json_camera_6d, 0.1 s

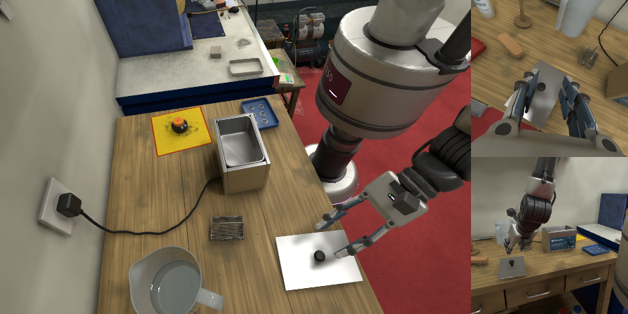R 207 160 480, -65 66 39, -45 -74 50, 48. Camera 595, 0 -57 -82
{"arm": {"position": [0.207, 0.160, 0.480], "rotation": [-0.621, -0.151, -0.769, -0.445, -0.739, 0.505], "gripper": 0.048}}

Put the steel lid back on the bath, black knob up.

{"arm": {"position": [0.211, 0.166, 0.480], "rotation": [-0.622, -0.151, -0.769, -0.456, -0.728, 0.512], "gripper": 0.048}}
